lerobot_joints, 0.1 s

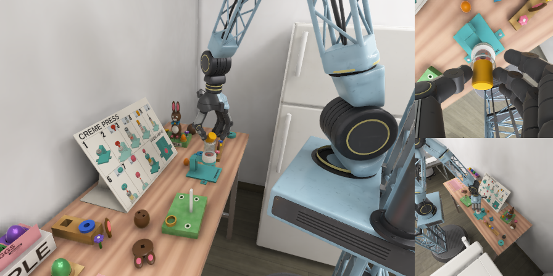R joints -29 19 -38 133 22 30 88, 524 -44 193, 5 -2 -100, -40 -92 0, 30, tips 0 -30 174, 30 38 178, 0 24 177, -30 38 178. Torso joints 581. Base. Camera 54 672 603, 50 -74 -45, -82 -57 3
{"j1.pos": -29.3, "j2.pos": 19.2, "j3.pos": -38.2, "j4.pos": 133.1, "j5.pos": 21.8, "j6.pos": 30.4, "j7.pos": 88.0, "grip.pos": 20, "thumb_x.pos": 0.0, "thumb_y.pos": -29.8, "thumb_z.pos": 174.3, "index_x.pos": 30.3, "index_y.pos": 38.3, "index_z.pos": 177.8, "middle_x.pos": 0.0, "middle_y.pos": 23.9, "middle_z.pos": 176.9, "ring_x.pos": -30.3, "ring_y.pos": 38.1, "ring_z.pos": 177.7, "t1.pos": 581.4, "forward.pos": 0.0, "left.pos": 0.0, "turn_left.pos": 0.0}

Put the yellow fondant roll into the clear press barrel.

{"j1.pos": -28.9, "j2.pos": 19.4, "j3.pos": -37.9, "j4.pos": 133.2, "j5.pos": 22.2, "j6.pos": 30.1, "j7.pos": 87.6, "grip.pos": 20, "thumb_x.pos": 0.0, "thumb_y.pos": -28.8, "thumb_z.pos": 176.3, "index_x.pos": 30.3, "index_y.pos": 38.5, "index_z.pos": 177.7, "middle_x.pos": 0.0, "middle_y.pos": 27.9, "middle_z.pos": 178.9, "ring_x.pos": -30.3, "ring_y.pos": 38.4, "ring_z.pos": 177.6, "t1.pos": 581.4, "forward.pos": 0.2, "left.pos": 0.0, "turn_left.pos": 0.0}
